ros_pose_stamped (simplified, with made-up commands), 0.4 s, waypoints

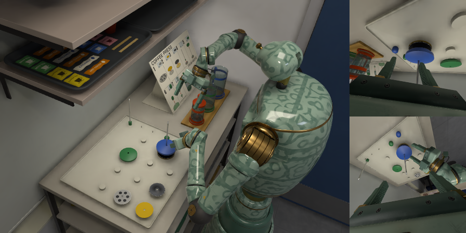R 408 -3 306, 17 46 -87, -95 32 -1, 110. L 392 69 99, 53 -38 -76, 58 81 0, 60. Base. Camera 5 1010 1165, 30 -68 -66, -89 -46 6
right_pose: {position: {x: 0.4083, y: -0.0031, z: 0.3062}, orientation: {x: -0.564, y: 0.786, z: 0.143, w: 0.210}}
right_gripper: {position: 0.1100}
left_pose: {position: {x: 0.3919, y: 0.0688, z: 0.0988}, orientation: {x: 0.286, y: 0.893, z: -0.105, w: 0.330}}
left_gripper: {position: 0.0603}
base: {forward: 0.0000, left: 0.0000, turn_left: 0.000}

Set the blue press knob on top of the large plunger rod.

right_pose: {position: {x: 0.4085, y: -0.0032, z: 0.3062}, orientation: {x: -0.564, y: 0.786, z: 0.143, w: 0.210}}
left_pose: {position: {x: 0.4013, y: 0.0009, z: 0.0892}, orientation: {x: 0.079, y: 0.936, z: -0.030, w: 0.342}}
left_gripper: {position: 0.0363}
